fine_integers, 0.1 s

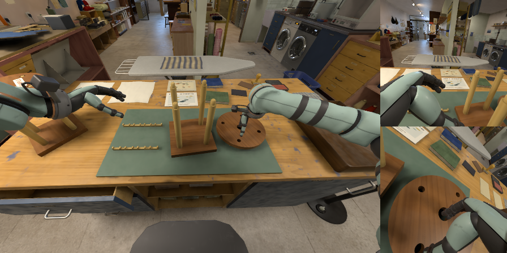R 506 -240 82, -28 10 -96, 90 -32 -29, 67, tips 13 0 105, 17 79 107, 3 80 105. L 438 190 280, 19 -74 -65, -97 -25 0, 70, tips 12 2 104, 18 -81 105, 3 -80 105. Camera 145 -2 511, 66 -2 -75, -2 -100 0
50582,-24024,8241,-23623,-16640,2509,6748,1279,-18,10456,1705,7933,10699,338,8046,10499,43757,19037,28018,19475,-15045,9055,6973,1239,200,10427,1788,-8056,10522,306,-8010,10530

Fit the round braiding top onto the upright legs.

50588,-23996,7494,-23622,-16641,2499,6675,1244,31,10436,1806,8633,10499,336,7892,10499,43750,19018,28021,19471,-15042,9061,6956,1249,167,10426,1783,-8075,10519,312,-7998,10527
